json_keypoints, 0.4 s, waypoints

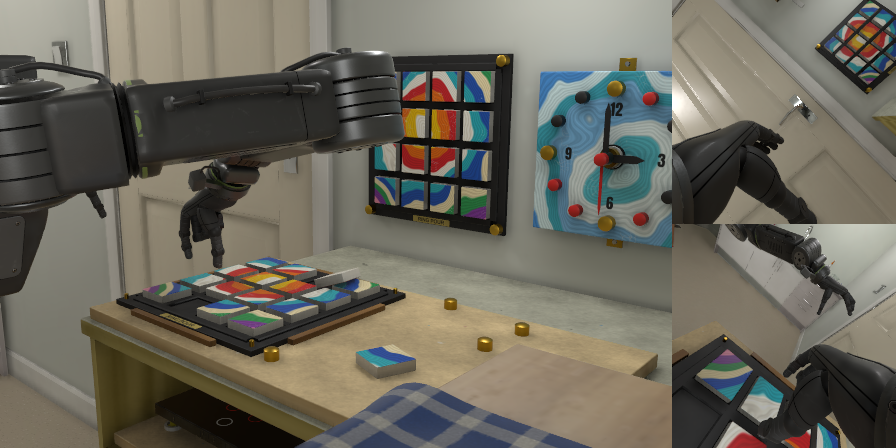R 437 48 76, 0 0 -100, 3 100 0, 41, tips 12 3 104, 12 74 105, 6 37 54, -9 35 48, -19 35 43. L 499 380 129, 71 0 -71, -71 0 -71, 81, tips 13 10 103, 18 -89 104, 3 -90 105, -11 -90 102, -24 -88 86. Base. Camera -187 -801 344, 72 66 -21, 68 -74 -1
{"right": {"points": [437.6, 47.3, 195.7, 436.2, 17.3, 75.7, 438.3, 77.9, 75.8], "thumb": [12.1, 2.6, 104.5], "index": [12.4, 74.5, 105.3], "middle": [5.6, 37.3, 54.4], "ring": [-8.8, 35.4, 47.7], "little": [-18.6, 34.9, 43.5]}, "left": {"points": [414.7, 379.8, 214.5, 463.7, 380.1, 94.0, 535.0, 380.1, 164.9], "thumb": [12.7, 10.3, 103.3], "index": [17.7, -89.0, 104.2], "middle": [3.3, -89.5, 105.2], "ring": [-10.5, -90.1, 102.1], "little": [-23.6, -87.9, 85.7]}, "base": [0.0, 0.0, 0.000]}

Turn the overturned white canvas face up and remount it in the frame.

{"right": {"points": [498.1, -28.7, 202.8, 467.1, -34.2, 83.1, 495.0, 19.6, 88.9], "thumb": [12.2, 2.9, 104.5], "index": [12.5, 75.2, 105.2], "middle": [5.6, 36.4, 62.0], "ring": [-8.7, 33.8, 55.8], "little": [-18.0, 32.6, 49.9]}, "left": {"points": [414.9, 379.3, 214.7, 464.0, 379.8, 94.2, 535.3, 379.7, 165.2]}}
